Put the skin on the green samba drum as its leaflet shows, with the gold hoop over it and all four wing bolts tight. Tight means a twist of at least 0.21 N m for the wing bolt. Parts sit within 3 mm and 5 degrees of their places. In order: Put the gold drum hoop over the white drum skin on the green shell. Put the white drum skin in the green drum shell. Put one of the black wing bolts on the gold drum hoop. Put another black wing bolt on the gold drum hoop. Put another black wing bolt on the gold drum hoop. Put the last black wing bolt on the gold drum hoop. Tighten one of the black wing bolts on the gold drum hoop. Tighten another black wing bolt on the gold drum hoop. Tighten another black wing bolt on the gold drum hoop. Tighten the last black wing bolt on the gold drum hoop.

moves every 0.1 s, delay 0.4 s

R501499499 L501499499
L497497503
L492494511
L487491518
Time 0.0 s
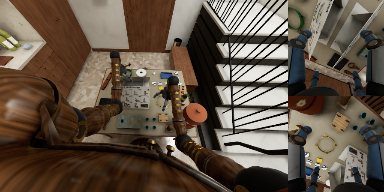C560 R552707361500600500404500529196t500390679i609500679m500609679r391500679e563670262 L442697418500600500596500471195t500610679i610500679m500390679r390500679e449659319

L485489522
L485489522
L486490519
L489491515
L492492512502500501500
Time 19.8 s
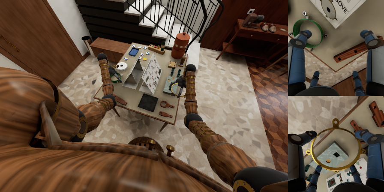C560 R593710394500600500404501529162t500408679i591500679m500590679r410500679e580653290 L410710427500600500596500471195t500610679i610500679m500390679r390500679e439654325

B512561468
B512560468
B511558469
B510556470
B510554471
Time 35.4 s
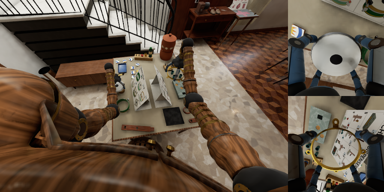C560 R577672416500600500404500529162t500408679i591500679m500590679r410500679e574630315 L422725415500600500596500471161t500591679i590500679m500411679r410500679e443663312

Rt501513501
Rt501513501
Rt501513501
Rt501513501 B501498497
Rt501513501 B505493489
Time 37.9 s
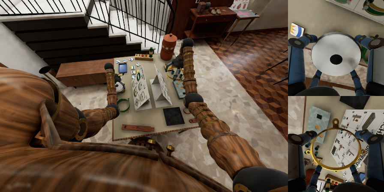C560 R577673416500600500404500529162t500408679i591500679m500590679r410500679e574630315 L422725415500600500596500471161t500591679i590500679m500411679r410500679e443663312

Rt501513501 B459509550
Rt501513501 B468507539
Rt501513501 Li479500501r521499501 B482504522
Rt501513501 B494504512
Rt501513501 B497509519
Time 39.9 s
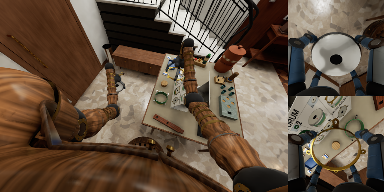C560 R578673416500600500404499530162t500408679i591500679m500590679r410500679e573630315 L422725415500600500596500471161t500591679i590501679m500411679r410500679e441663312

Rt501513501
Rt501513501
R504498498t501513501 L505499498
R514498499t501513501 L517499495
R527499500t501513501 L532498492
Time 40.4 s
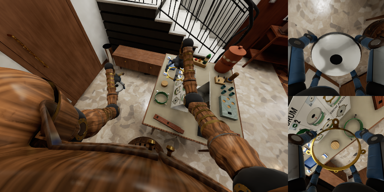C560 R578673416500600500404500529162t500408679i591500679m500590679r410500679e575630315 L422725415500600500596500471161t500591679i590501679m500411679r410500679e443663312

R536499500t501513501 L544498490
R539499500t501513501 L550498490500501500500
R535498500t501513501 L552499489
R528498500t501513501 L551499489
R522498499t501513501 L551500489
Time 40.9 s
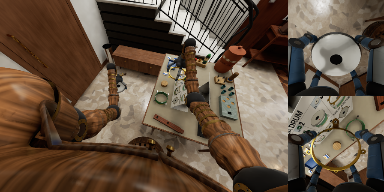C560 R584673417500600500404500529162t500408679i591500679m500590679r410500679e578629315 L430725414500600500596500471161t500591679i590501679m500411679r410500679e446664310

R515498499t501513501 L551499489500501499500
R507498499t501513501 L551498489
Rt501513501 L551499489i479499501r521501501
Rt501513501 L552499489500501500500
Rt501513501 L551499489
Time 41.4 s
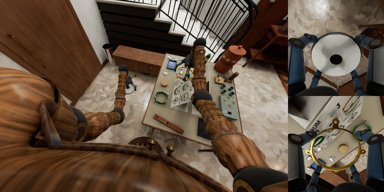C560 R600673418499600500404499529162t500408679i591500679m500590679r410500679e585625316 L457725408499600500596501470161t500591679i590501679m500411679r410500679e452667304

Rt501513501 L551499489
Rt501513501 L551499489500501499500
Rt501513501 L551499490
Rt501513501 L551498489
Rt501513501 L551499489
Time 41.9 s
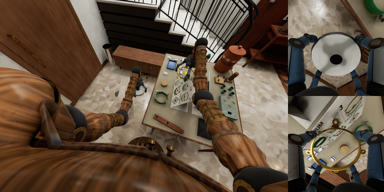C560 R602673418500600500404500529162t500408679i591500679m500590679r410500679e585625316 L486725402499600500595501469161t500591679i590500679m500411679r410501679e459667302

Rt501513501 L551499489500501499500
Rt501513501 L551499489
Rt501513501 L551499489
Rt501513501 L549500490
Rt501513501 L544502490500501499500
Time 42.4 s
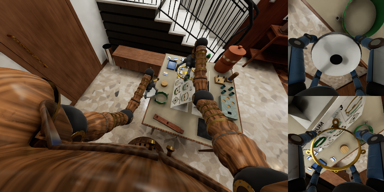C560 R602673418500600500404500529162t500408679i591500679m500590679r410500679e585625316 L514725397499600500595501469161t500591679i590500679m500411679r410501679e468665303

Rt501513501 L536508492
Rt501513501 L526514494
Rt501513501 L513516496
Rt501513501 L503515497i479500501r521499501
Rt501513501 L499507499
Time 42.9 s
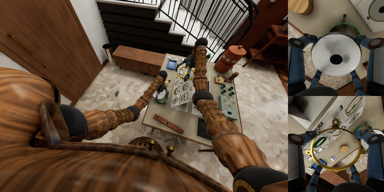C560 R602673418500600500404500529162t500408679i591500679m500590679r410500679e585625316 L541726391499600500595501467161t500591679i590500679m500411679r410501679e479659307

Rt501513501
Rt501513501
Rt501513501
Rt501513501
Rt501513501
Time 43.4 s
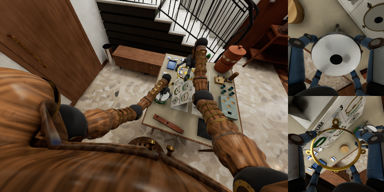C560 R602673418500600500404500529162t500408679i591500679m500590679r410500679e585625316 L549733390499600500594500467161t500591679i590501679m500411679r410500679e483657308

R498498499t501513501 L497500500
R497498499t501513501
R497498499t501513501
Rt501513501
Rt501513501
Rt501513501
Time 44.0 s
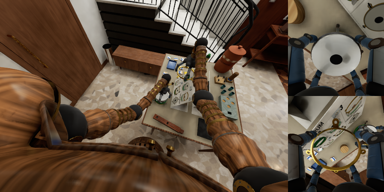C560 R602672418500600500404500529162t500408679i591500679m500590679r410500679e585625316 L548734390500600500594500467161t500591679i590501679m500411679r410500679e483657308

Rt501513501 L499501498
Rt501513501 L501505496
Rt501513501 L502508495
Rt501513501 L501510496
Rt501513501r518500501 L500511498
Rt501513501 L500511499
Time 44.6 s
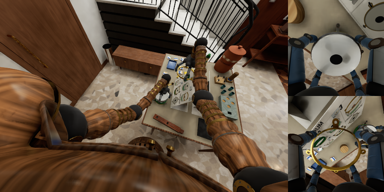C560 R602672418500600500404500529162t500408679i591500679m500590679r410500679e585625316 L549734390500600500594500467161t500591679i590501679m500411679r410500679e483658308

Rt501513501 L500508499
Rt501513501 L499507499
Rt501513501 L499506499
Rt501513501 L499505499
Rt501513501 L499503499501500500500
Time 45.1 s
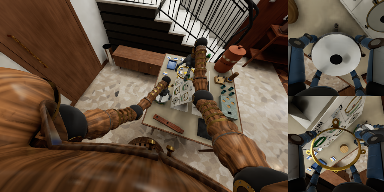C560 R602672418500600500404500529162t500408679i591500679m500590679r410500679e585625316 L549741389500600500594500467161t500591679i590501679m500411679r410500679e483657308

Rt501513501
Rt501513501
Rt501513501
Rt501513501
Rt501513501 L499499499
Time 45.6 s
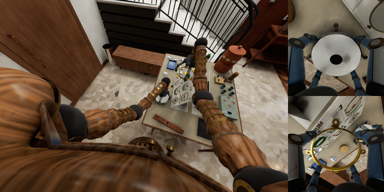C560 R602672418500600500404500529162t500408679i591500679m500590679r410500679e585625316 L550743389500600500594500467161t500591679i590501679m500411679r410500679e483657308

Rt501513501
Rt501513501
Rt501513501
Rt501513501 L499499499
Rt501513501
Rt501513501
Rt501513501
Rt501513501 L499499499500500500500t500491500i484499501m500515501r516500501
Rt501513501 Lt500497501i495500501m500505501r505500501
Rt501513501 L498500500t500501500i501500500m500499500r499500500
Rt501513501 Lt500501500i501500500m500499500r499500500
Rt501513501 Lt500501500i502500500m500498500r499500500
Rt501513501 Lt500502500i502500500m500498500r498500500
Rt501513501 Lt500505500i505500500m500494500r495499500
Rt501513501 Lt500510500i510499500m500489500r489499500
Rt501513501 Lt500509500i511499500m500488500r489500500
Rt501513501 Lr493500500
Rt501513501
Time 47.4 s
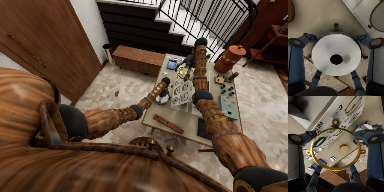C560 R602672418500600500404500529162t500408679i591500679m500590679r410500679e585625316 L549744389500600500594500467166t500594679i593501679m500408679r407501679e483657308

Rt501513501
Rt501513501
Rt501513501
Rt501513501
Rt501513501 L499498499
